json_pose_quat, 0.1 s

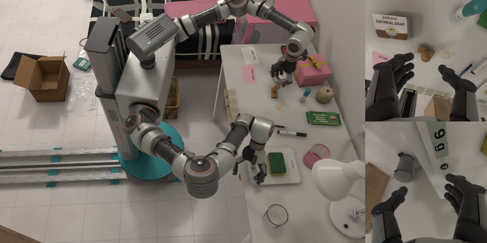R 526 -323 69, -4 -46 -89, 100 -9 0, 80, tips 0 -50 145, 23 48 147, 0 48 147, -23 48 146. L 653 175 124, 0 1 -100, 44 -90 0, 51, tips 0 35 145, 23 -34 146, 0 -34 146, -23 -34 146. Base. Camera 314 -808 1215, -7 52 -85, 99 16 2
{"right": {"position": [0.526, -0.323, 0.069], "rotation": [0.162, 0.717, 0.654, -0.176], "gripper": 0.080, "thumb": [0.000, -0.050, 0.145], "index": [0.023, 0.048, 0.147], "middle": [0.000, 0.048, 0.147], "ring": [-0.023, 0.048, 0.146]}, "left": {"position": [0.653, 0.175, 0.124], "rotation": [0.002, -0.975, -0.224, -0.001], "gripper": 0.051, "thumb": [0.000, 0.035, 0.145], "index": [0.023, -0.034, 0.146], "middle": [0.000, -0.034, 0.146], "ring": [-0.023, -0.034, 0.146]}, "base": [0.000, 0.000, 0.000]}

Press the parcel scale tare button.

{"right": {"position": [0.522, -0.322, 0.051], "thumb": [0.000, -0.051, 0.145], "index": [0.023, 0.048, 0.146], "ring": [-0.023, 0.049, 0.146]}, "left": {"gripper": 0.052, "thumb": [0.000, 0.036, 0.145], "index": [0.023, -0.034, 0.147], "middle": [0.000, -0.034, 0.147], "ring": [-0.023, -0.034, 0.147]}}
